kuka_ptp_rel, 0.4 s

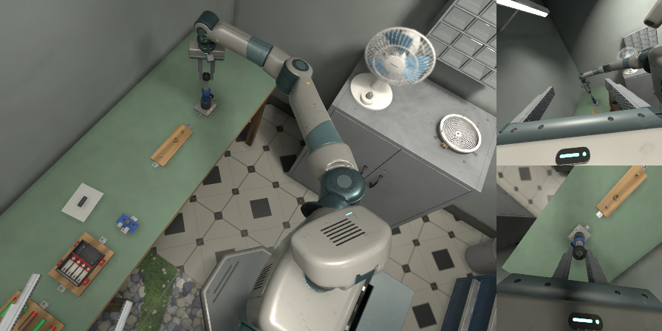R joints 74 50 -67 60 -104 94 -117, 703 -539 1024, 0 0 -100, 83 56 0, 31. L joints 49 66 14 126 -47 64 -21, 383 259 1531, 30 -95 -7, -91 -26 -32, 128. Torso joints 820. Base. Camera 218 177 2094, 11 -40 -91, -84 -53 13

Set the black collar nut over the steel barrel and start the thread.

R: PTP_REL {A1 -0.01, A2 0.01, A3 -1.05, A4 -0.08, A5 0.58, A6 -0.89, A7 -15.45}
R: GRIP(21.1)
L: PTP_REL {A1 0.07, A2 0.00, A3 -0.14, A4 -0.03, A5 -0.03, A6 -0.02, A7 -0.02}
